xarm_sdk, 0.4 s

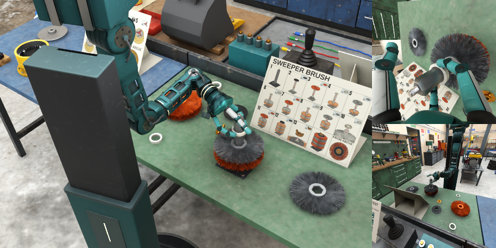R 280 -297 184, -20 -62 -76, 53 58 -62, 89, tips 0 -88 152, 14 8 153, -47 27 153. Base. Camera -794 -607 1217, 68 32 -66, 36 -93 -7
arm.set_servo_cartesian([279.9, -297.2, 184.3, -140.8, 12.4, 147.7])
arm.set_gripper_position(510)
arm.move_thumb(0.0, -87.9, 152.2)
arm.move_index(13.6, 7.8, 153.2)
arm.move_middle(-47.1, 27.2, 153.1)
base.move(0.0, 0.0, 0.0)

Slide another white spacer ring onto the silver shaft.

arm.set_servo_cartesian([280.9, -297.9, 133.9, -141.0, 12.5, 147.7])
arm.set_gripper_position(424)
arm.move_index(1.8, 1.5, 147.3)
arm.move_middle(-29.1, 17.1, 150.7)
